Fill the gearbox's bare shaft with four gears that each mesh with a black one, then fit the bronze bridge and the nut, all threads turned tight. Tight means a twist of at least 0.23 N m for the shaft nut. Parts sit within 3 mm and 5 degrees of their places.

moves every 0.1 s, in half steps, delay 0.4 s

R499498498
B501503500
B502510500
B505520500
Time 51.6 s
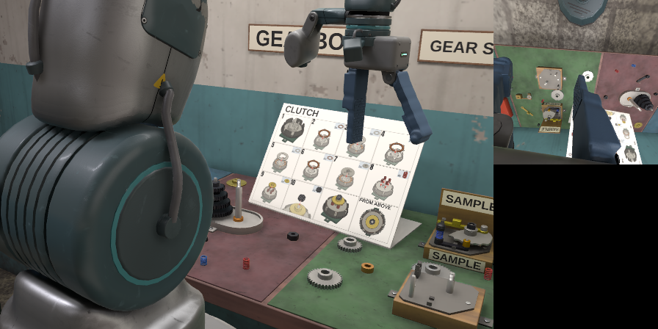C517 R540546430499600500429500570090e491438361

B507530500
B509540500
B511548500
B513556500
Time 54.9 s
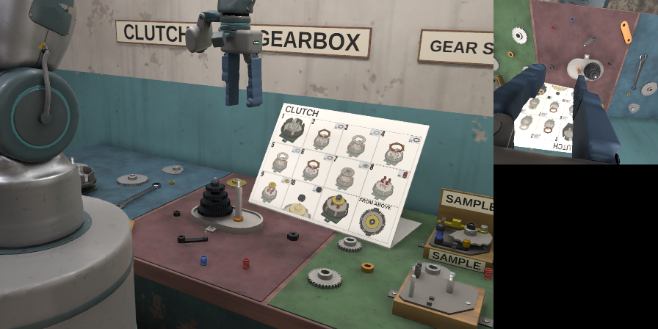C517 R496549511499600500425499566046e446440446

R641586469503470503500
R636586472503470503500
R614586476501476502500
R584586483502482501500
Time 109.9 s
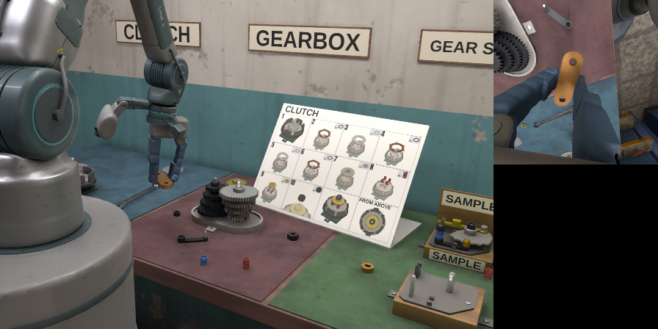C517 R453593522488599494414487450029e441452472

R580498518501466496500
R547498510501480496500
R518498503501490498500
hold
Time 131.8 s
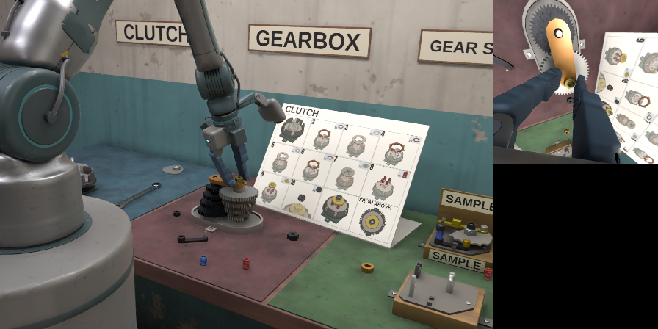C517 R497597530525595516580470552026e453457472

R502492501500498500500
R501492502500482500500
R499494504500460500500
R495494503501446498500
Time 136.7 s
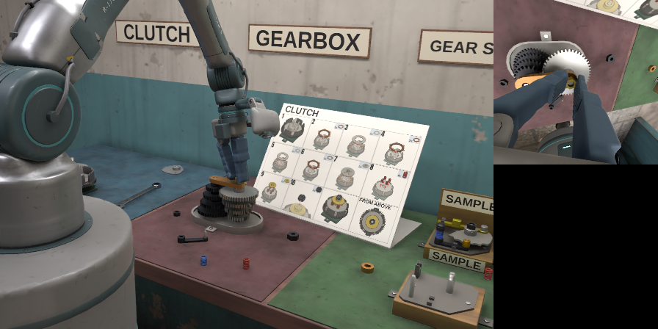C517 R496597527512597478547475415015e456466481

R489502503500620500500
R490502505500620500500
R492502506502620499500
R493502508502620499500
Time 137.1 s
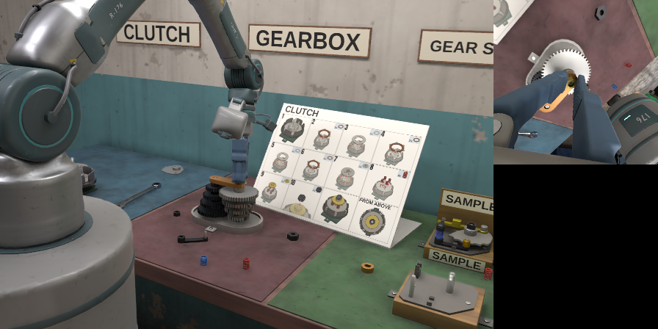C517 R494597526491597476468475409015e462470481

R497502510500620500500
R499502510500620500500
R501502511500620500500
R503502509502620499500
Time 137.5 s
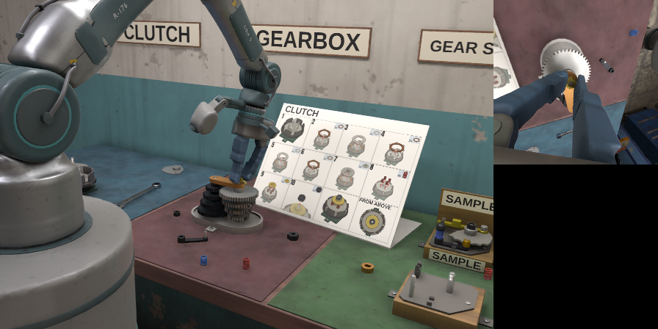C517 R492597528477597491410475464015e466469477

R506502508501620498500
R508504507500618500500
R509504505500618500500
R510504503501614498500
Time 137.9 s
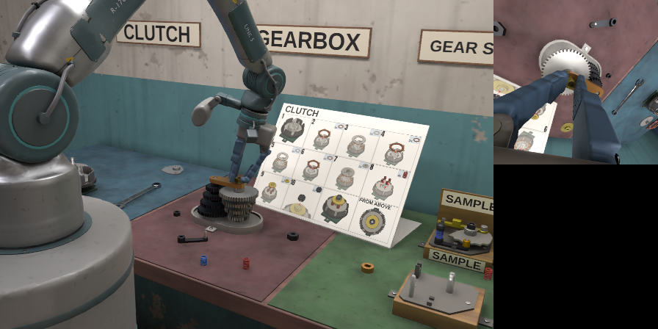C517 R492597530477597511414475544015e466464472

R510504501501608498500
R511504499500594500500
R509504498502580501500
R507504496502572501500
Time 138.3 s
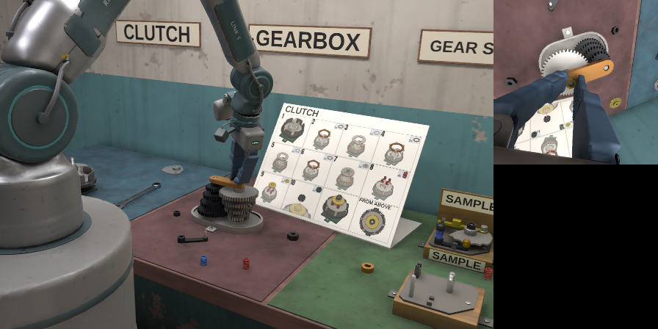C517 R494597531493597524475475594015e462459469

R507504496500570500500
R506504495500568500500
R506504495502568501500
R506504495502564501500
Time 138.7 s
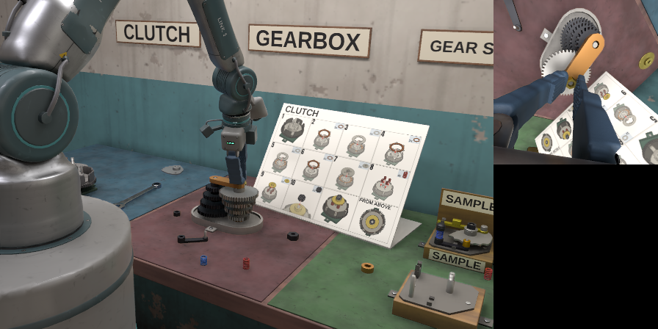C517 R495597531508597523533475591015e458457470

R504504495500550500500
R503504497500534500500
R501504496500518500500
hold
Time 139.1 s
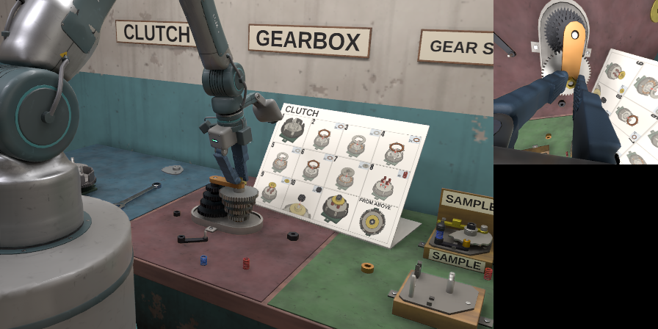C517 R496597531518597517572475565015e455457472

hold
R501504498500498500512
hold
hold
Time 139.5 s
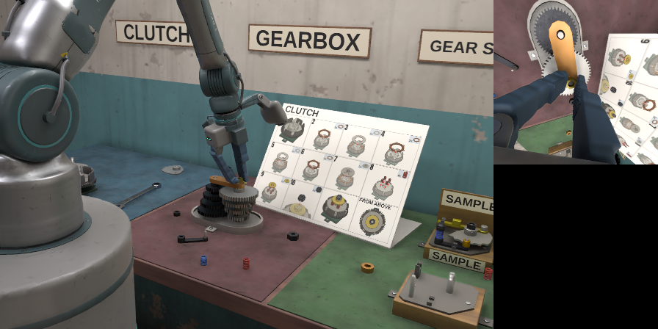C517 R497597530521597513582475552015e454458473

hold
hold
R499500498
R501498498
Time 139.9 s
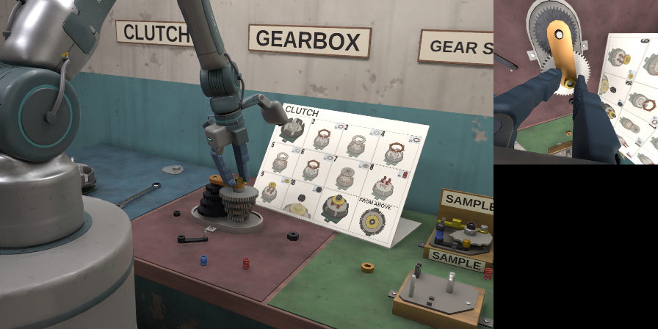C517 R497597530521597513581476553026e454458473

R502494499501498498500
R504492501501496498500
R503492503501478498500
R499494504501452498500
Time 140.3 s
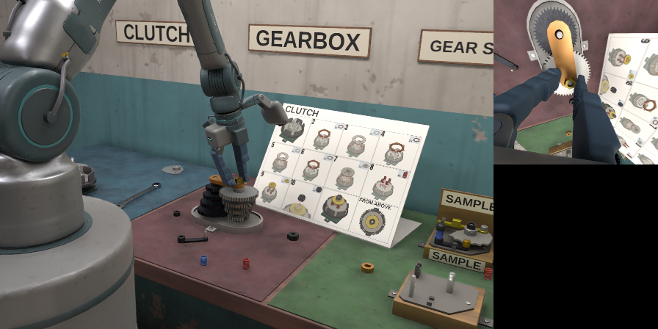C517 R497597530520597513581476553027e454458473

R495496503500434500500
R493496502500428500500
R493496504502428501500
R491496502500426500500
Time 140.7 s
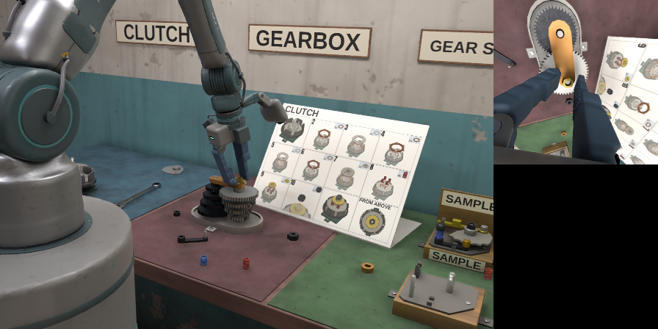C517 R497596531519597516572475565027e455457472

R489498501500422500500
R490498499500416500500
R489498497500410500500
R487498496500396500500
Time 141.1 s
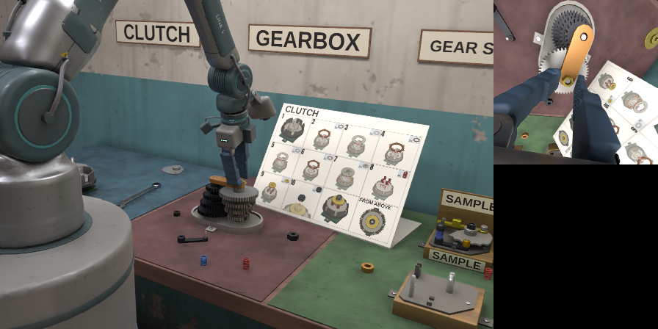C517 R496596532508597523531475592027e458457470

R485498493500384500500
R486498490499378502500
R489498486499376502500
R492498485500376500500
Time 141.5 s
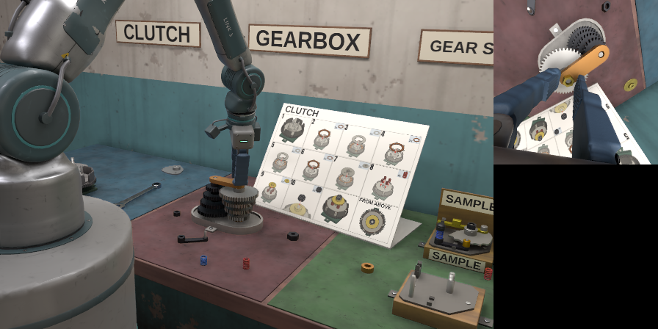C517 R493596532493597523469475592027e462459469

R494498484500378500500
R497498482498378499500
R501500484498378499500
R503498484498378499500
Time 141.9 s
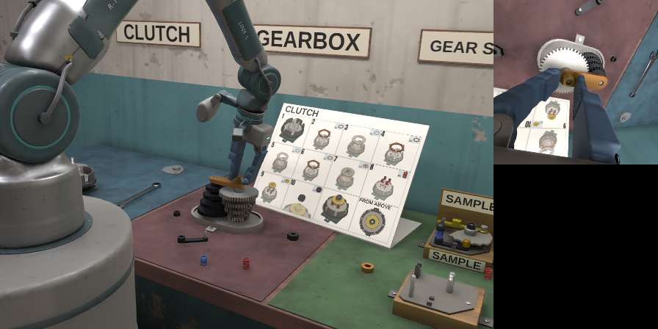C517 R491596530477597510410475535027e466464472

R505498485498378499500
R508496488498378499500
R511498491498380499500
R512498493501388498500
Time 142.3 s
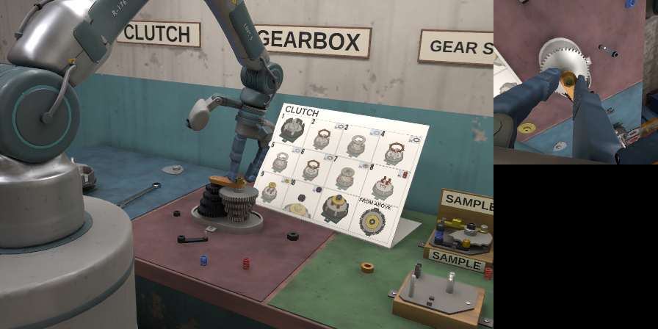C517 R492596527478597488415475453027e465468477

R510498495501408498495
R506498500501442498500
R504502501498474499500
R501504504500492500500
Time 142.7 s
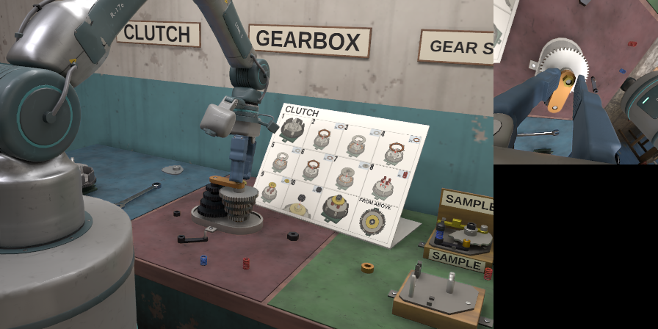C517 R494596525494597476479475406027e461469481

R499502504500498500478
hold
hold
hold
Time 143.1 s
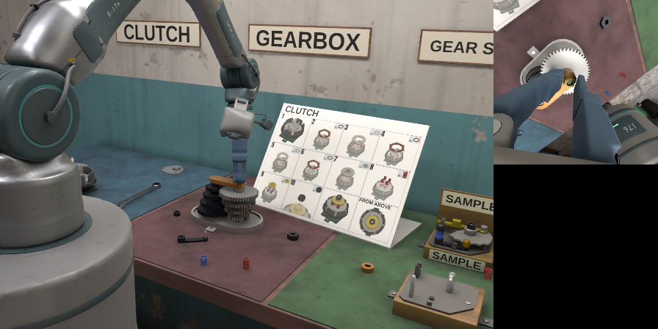C517 R495597526501597475506475403022e459469482

hold
hold
R498498499502512501500
R496498499502526501500
R494500500502556499500
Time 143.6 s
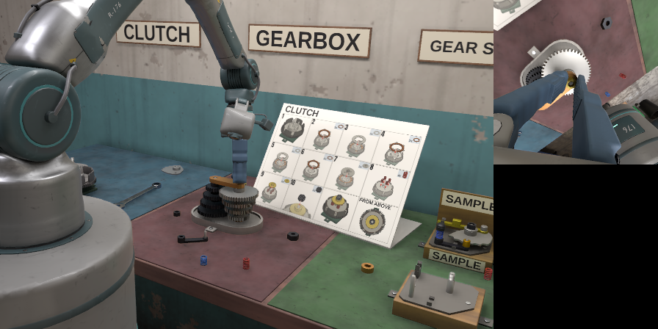C517 R495597526501597474506474404015e459469482

R492500500502586499500
R491500502502606501500
R491500503502612501500
R492500506502616501500
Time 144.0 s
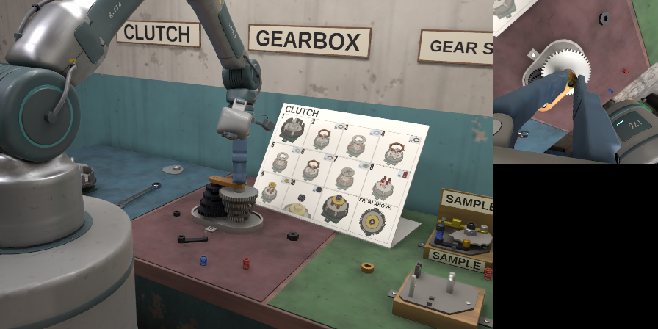C517 R494597526497597475487475404015e460470482

R493500508502616501500
R495502509502616501500
R497502510500616500500
R499502510500616500500
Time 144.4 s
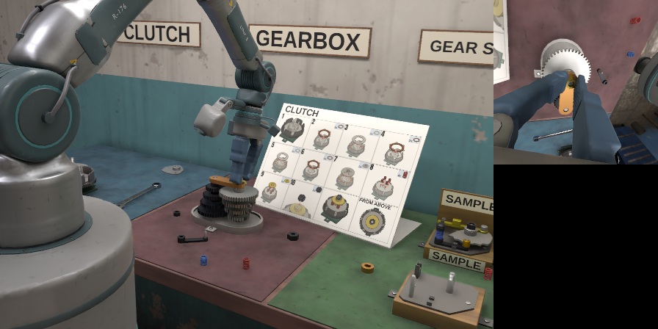C517 R493597527480597484424475440015e465470479

R503502509500616500500
R505502510502616501500
R506502508500616500500
R508502507500616500500
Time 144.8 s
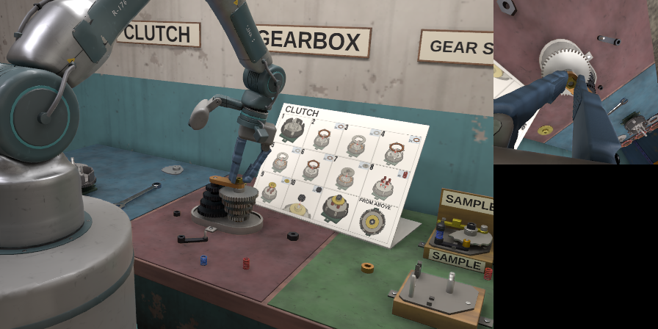C517 R492597529475597503404475515015e467466474

R509502505501616498500
R510502503501610498500
R510502501500604500500
R509502498502592501500
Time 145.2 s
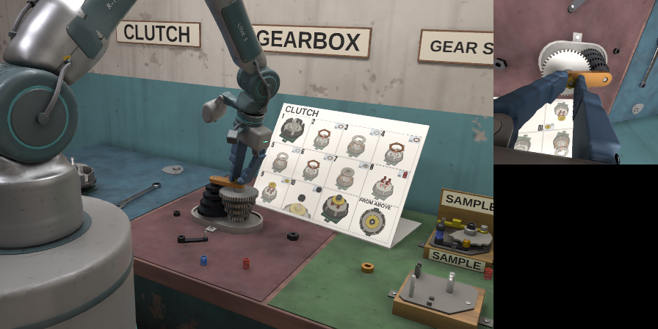C517 R493597531485597520445475580015e464461470

R509502498502580501500
R507502496502572501500
R507504496502568501500
R506504495502568501500
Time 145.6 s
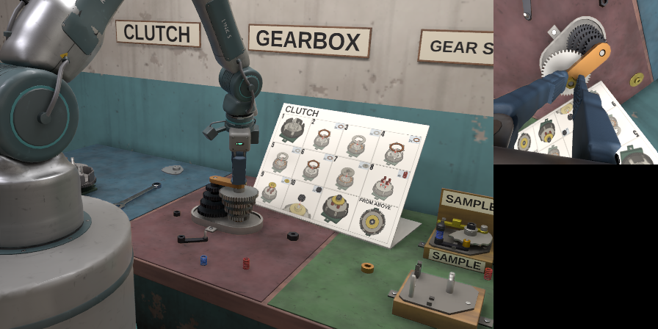C517 R495597531503597524513476596015e460458469

R506504495502568501500
R504504495502564501500
R504504495502548501500
R501504496500530500500
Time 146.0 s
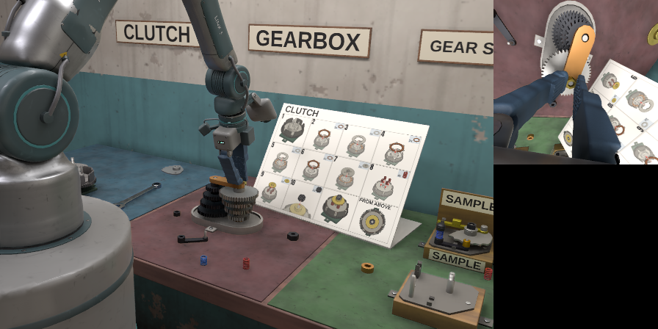C517 R496597531515597520557475579015e456457471

R501504496500514500500
hold
hold
R501504498500500500512
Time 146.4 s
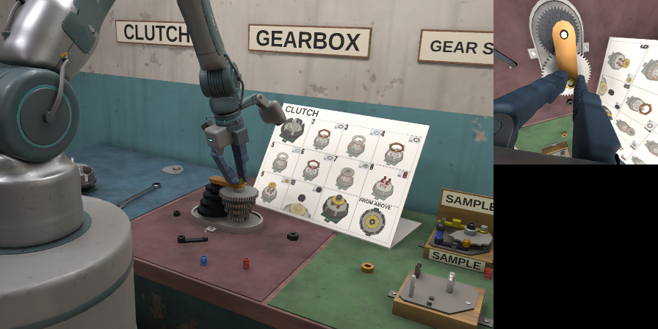C517 R497597530521597514580475555015e454458473

hold
hold
hold
hold
R499502496500500500500
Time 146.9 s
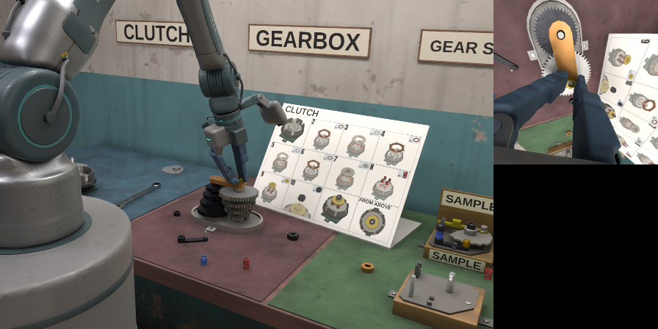C517 R497597530521597513581475553015e454458473

R501498496
R502496499
R504494499500496500500
R501494502501474498500
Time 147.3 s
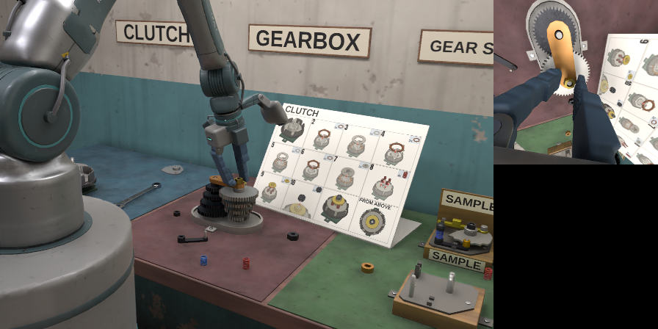C517 R497597531521597514581475553025e454458473

R497494503501448498500
R493496502500432500500
R493496502500428500500
R493498502500428500500
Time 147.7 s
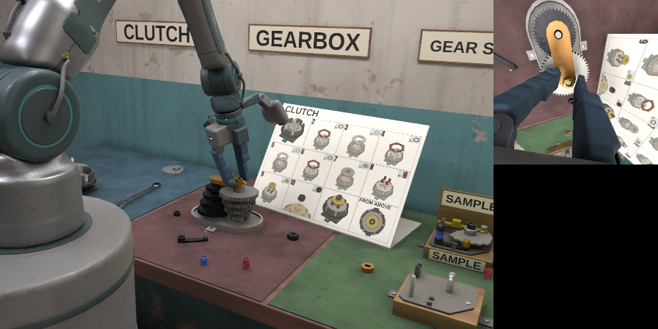C517 R498597531520597514580476555027e455457472

R491498502500428500500
R490498499500422500500
R490496499500418500500
R489498497500410500500
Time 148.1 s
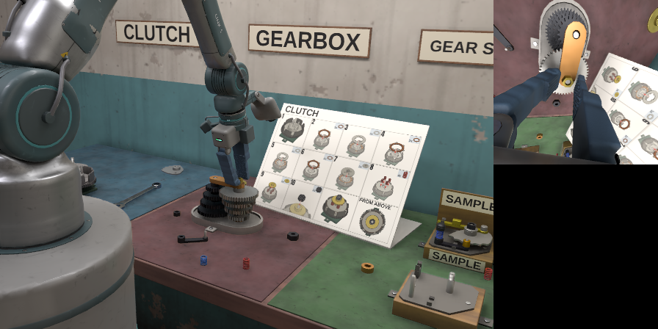C517 R496596532512597522546475585027e457457470

R487498496500394500500
R488498492500382500500
R488498490500378500500
R488498486499376502500
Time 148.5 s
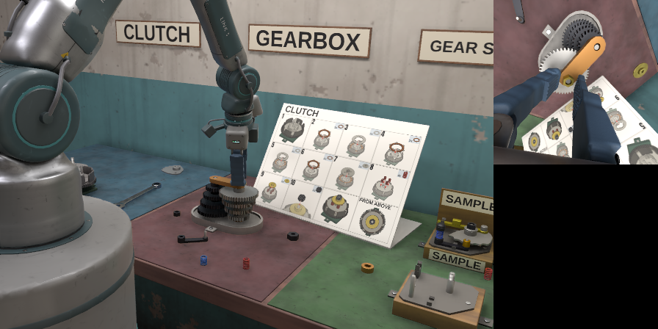C517 R494596532499597524494476597027e461458469

R490498484499376502500
R494498484498378499500
R499498483498378499500
R501498484498378499500
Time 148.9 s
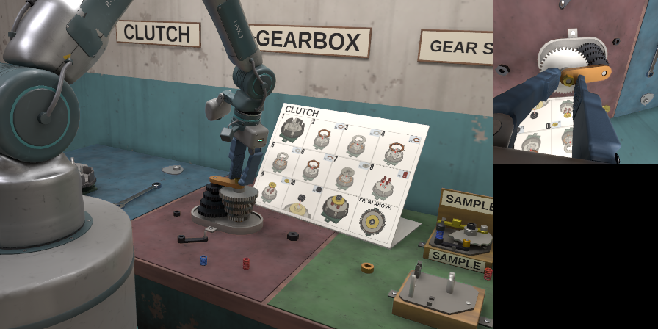C517 R492596531481597516425475561027e465463471

R503498484500378500500
R505498485498378499500
R508498488498378499500
R511498491498380499500
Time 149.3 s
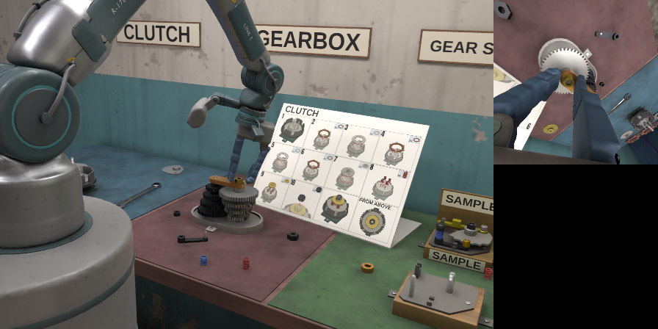C517 R491596528476597495405475481027e466468476

R512498493498390499500
R511498497501410498495
R506500500501446498500
R502500501501476498500
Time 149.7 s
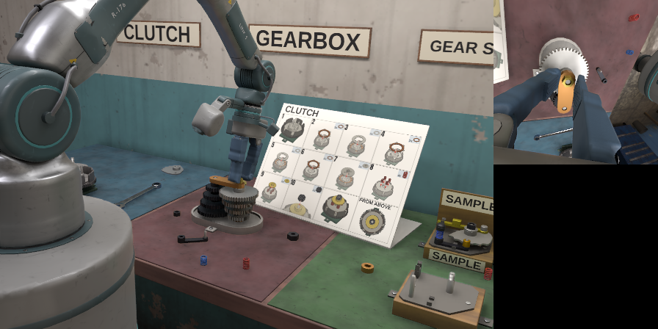C517 R493596526488597478453475415027e462469481

R501502502
R499502504500498500478
hold
hold
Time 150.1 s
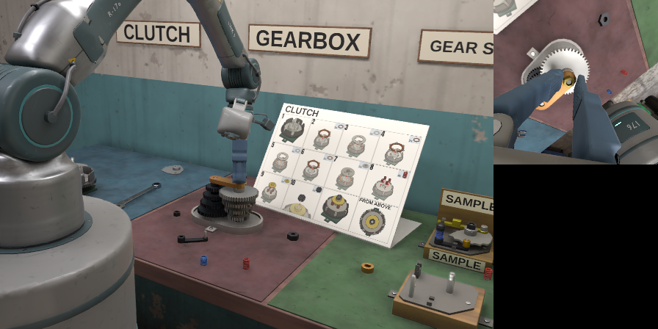C517 R495597526501597475504475403022e459468482

hold
hold
hold
R498500499502512501500
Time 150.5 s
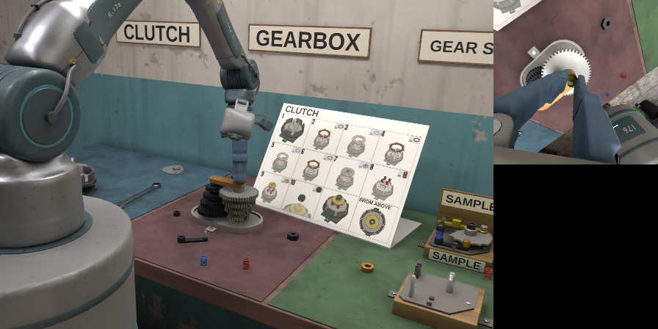C517 R495597526501597475506475403015e459469482

R496500499502526501500
R494500500502556501500
R492500500502586501500
R491500502502606501500
R491500503500614500500
